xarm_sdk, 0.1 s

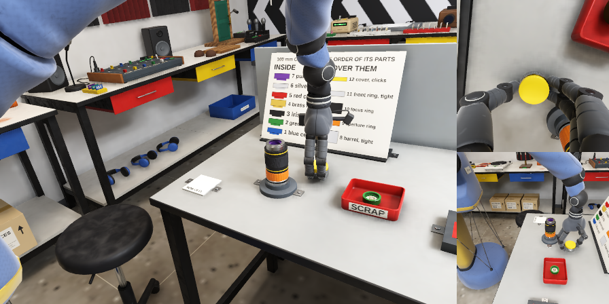R 717 -596 25, 0 1 -100, -100 2 1, 50, tips 0 -37 176, 15 36 178, -15 36 178. Camera -87 -674 468, 83 35 -43, 33 -93 -12
arm.set_servo_cartesian([717.2, -596.1, 25.1, 179.7, 0.5, -91.1])
arm.set_gripper_position(280)
arm.move_thumb(0.0, -36.6, 175.9)
arm.move_index(15.2, 35.8, 177.8)
arm.move_middle(-15.2, 36.3, 177.7)

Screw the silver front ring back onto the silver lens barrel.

arm.set_servo_cartesian([717.9, -596.2, 41.1, 179.8, 0.1, -88.1])
arm.set_gripper_position(196)
arm.move_thumb(0.0, -19.1, 171.1)
arm.move_index(15.2, 21.0, 174.1)
arm.move_middle(-15.2, 22.6, 174.8)
